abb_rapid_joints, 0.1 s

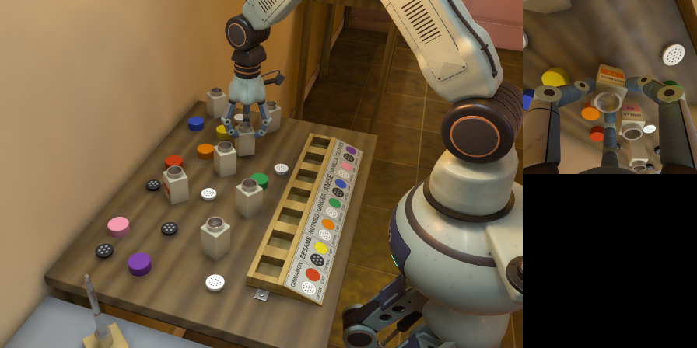R joints 31 30 104 5 41 -129, 410 -259 924, 0 0 -100, -7 100 0, 44, tips 0 -28 146, 26 16 146, -26 15 146. Torso joints 289. Base. Camera 351 750 1570, 1 -79 -61, -100 -5 4
MoveAbsJ [31.3,30.1,103.6,5.4,40.5,-129.0], vmax, fine, tool0;
g_MoveTo 43.5;
Set_thumb [0.0,-28.4,146.0];
Set_index [26.5,15.7,146.2];
Set_middle [-26.1,14.9,146.0];
Set_torso [288.7];
Set_base [0.0,0.0,0.0];

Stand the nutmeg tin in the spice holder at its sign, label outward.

MoveAbsJ [28.7,25.1,109.8,5.1,39.3,-125.8], vmax, fine, tool0;
g_MoveTo 28.6;
Set_thumb [0.0,-12.2,139.3];
Set_index [4.4,2.7,135.8];
Set_middle [-4.4,2.9,136.0];
Set_base [-0.2,0.0,0.0];
